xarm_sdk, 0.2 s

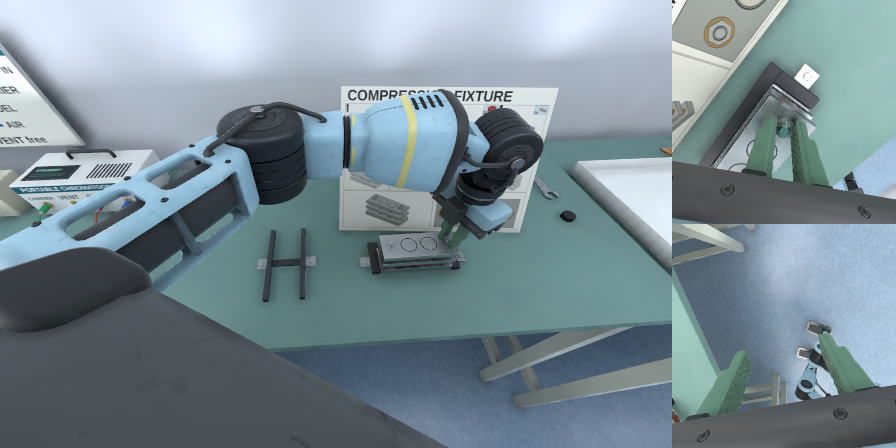R 343 -374 171, 1 0 -100, -87 -49 -1, 68. L 555 -44 73, 0 0 -100, -60 -80 1, 16. Base. Head 25 50. Camera 189 32 472, 59 27 -76, 42 -91 0
right.set_servo_cartesian([343.0, -374.0, 171.4, -179.7, -0.4, -60.8])
right.set_gripper_position(523)
left.set_servo_cartesian([555.0, -43.6, 72.6, 179.6, 0.0, -37.2])
left.set_gripper_position(124)
base.move(0.0, 0.0, 0.0)
head.move(24.7, 49.8)

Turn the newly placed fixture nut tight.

right.set_servo_cartesian([343.2, -373.7, 171.7, -179.7, -0.4, -60.8])
left.set_servo_cartesian([555.7, -43.5, 72.7, 180.1, -0.2, -36.7])
left.set_gripper_position(209)
base.move(0.1, 0.1, 0.0)
head.move(24.6, 49.8)
